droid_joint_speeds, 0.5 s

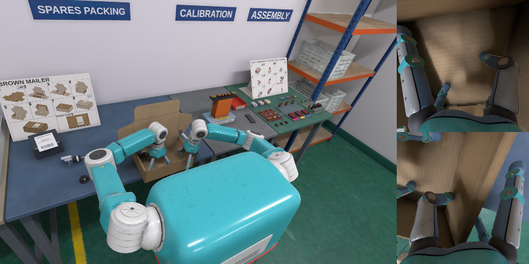R joints 58 37 -50 110 -119 97 9, 447 -114 820, 17 12 -98, -42 -89 -18, 38, tips 0 -27 122, 91 0 113, 0 25 122, -94 0 111. L joints 78 23 -69 80 -104 88 110, 481 32 794, 1 -2 -100, 77 64 -1, 79, tips 0 46 123, 96 0 109, 0 -47 123, -91 0 113. Torso joints 360. Base. Camera -255 329 1663, 64 -45 -63, -48 -87 14

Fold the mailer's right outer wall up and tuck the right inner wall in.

[-0.02, -0.04, -0.02, -0.11, 0.16, 0.07, -0.01, 0.87, 0.000, 0.011, -0.002, -0.006, 0.000, 0.006, 0.000, -0.019, -0.005, 0.003, 0.000, 0.001, 0.00, 0.00, 0.00, 0.00, 0.00, 0.00, 0.00, 0.35, 0.000, 0.000, 0.000, 0.000, 0.000, 0.000, 0.000, 0.000, 0.000, 0.000, 0.000, 0.000, 0.000, 0.000, 0.000, 0.000]
